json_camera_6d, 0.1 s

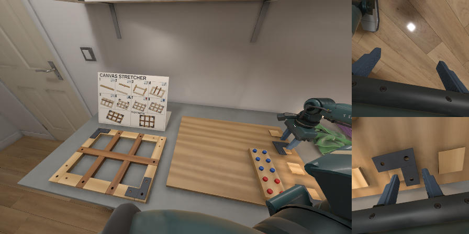R 528 122 584, 0 78 63, 15 -62 77, 45. L -344 866 423, 0 77 64, -94 23 -27, 110. Base. Head -20 39. Camera 1341, 0 -77 -63
{"right": {"position": [0.528, 0.122, 0.584], "rotation": [-0.988, -0.094, 0.121, 0.153, -0.625, 0.766], "gripper": 0.045}, "left": {"position": [-0.344, 0.866, 0.423], "rotation": [0.352, 0.597, -0.721, -0.936, 0.228, -0.268], "gripper": 0.110}, "base": [0.000, 0.000, 0.000], "head": [-0.350, 0.685]}

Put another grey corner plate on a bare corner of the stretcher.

{"right": {"position": [0.528, 0.128, 0.589], "rotation": [-0.988, -0.095, 0.121, 0.153, -0.626, 0.765], "gripper": 0.045}, "left": {"position": [-0.344, 0.866, 0.423], "rotation": [0.352, 0.597, -0.721, -0.936, 0.228, -0.268], "gripper": 0.110}, "base": [0.000, 0.000, 0.000], "head": [-0.347, 0.686]}
